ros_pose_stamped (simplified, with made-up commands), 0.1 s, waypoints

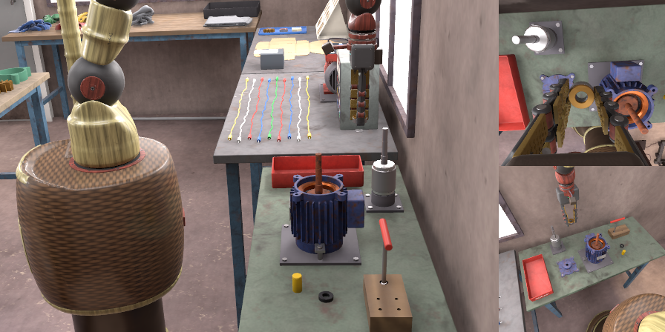R 653 -57 298, -2 0 -100, -26 -97 1, 33. Base. Camera 153 -1464 796, 14 91 -39, 98 -18 -5
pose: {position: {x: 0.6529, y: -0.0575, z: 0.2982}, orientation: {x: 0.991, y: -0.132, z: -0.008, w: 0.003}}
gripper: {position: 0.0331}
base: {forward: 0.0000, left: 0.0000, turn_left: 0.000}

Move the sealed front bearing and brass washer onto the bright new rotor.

pose: {position: {x: 0.6993, y: -0.0251, z: 0.2982}, orientation: {x: 0.991, y: -0.131, z: -0.002, w: -0.001}}
gripper: {position: 0.0000}
base: {forward: 0.0006, left: 0.0004, turn_left: 0.000}
